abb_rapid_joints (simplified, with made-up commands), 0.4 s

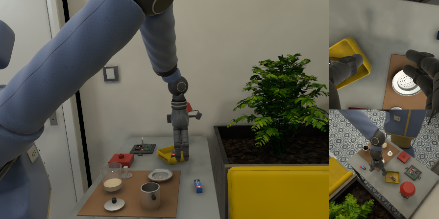R joints 135 24 -127 115 -58 29 -69, 681 -84 898, 2 1 -100, -41 -91 -1, 75, tips 0 -50 177, 15 48 178, -15 48 178. Torso joints 459. Base. Camera 296 -928 1279, 35 91 -22, 93 -37 -6
MoveAbsJ [135.0,23.7,-127.0,115.1,-57.9,29.0,-69.0], v10, fine, tool0;
g_MoveTo 75.4;
Set_thumb [0.0,-49.9,176.8];
Set_index [15.2,48.1,178.2];
Set_middle [-15.2,47.9,178.1];
Set_torso [458.7];
Set_base [0.0,0.0,0.0];

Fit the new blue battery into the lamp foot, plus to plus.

MoveAbsJ [134.1,33.9,-126.1,117.7,-65.6,26.8,-80.6], v300, fine, tool0;
g_MoveTo 76.1;
Set_thumb [0.0,-50.2,176.8];
Set_middle [-15.2,48.1,178.1];
